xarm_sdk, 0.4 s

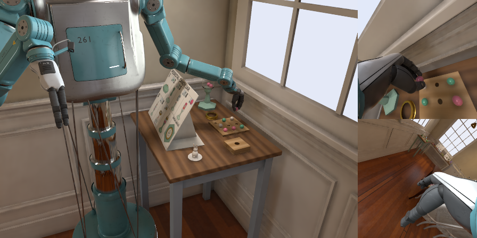R 433 -189 1212, 0 0 -100, 100 0 0, 96, tips 15 -12 123, 21 106 124, 4 106 125. L 77 699 891, 1 1 -100, 33 -94 -1, 16, tips 15 -32 124, 21 -62 125, 4 -63 125. Base. Camera 1203 -237 1559, -79 41 -46, 46 89 1
right.set_servo_cartesian([432.9, -188.6, 1212.3, -180.0, 0.0, 90.0])
right.set_gripper_position(850)
right.move_thumb(15.0, -12.0, 123.1)
right.move_index(21.2, 105.6, 124.3)
right.move_middle(4.0, 106.3, 125.3)
left.set_servo_cartesian([77.2, 699.4, 891.4, -179.7, -0.4, 19.3])
left.set_gripper_position(138)
left.move_thumb(15.5, -31.7, 123.8)
left.move_index(20.8, -62.0, 125.0)
left.move_middle(3.8, -62.5, 124.8)
base.move(0.0, 0.0, 0.0)

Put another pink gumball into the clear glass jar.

right.set_servo_cartesian([432.8, -188.6, 1212.3, -180.0, 0.0, 90.0])
left.set_servo_cartesian([14.4, 696.9, 964.6, -179.6, -0.1, 30.8])
left.set_gripper_position(2)
left.move_thumb(16.4, -42.6, 120.9)
left.move_index(20.8, -54.0, 123.0)
left.move_middle(3.9, -58.6, 123.8)
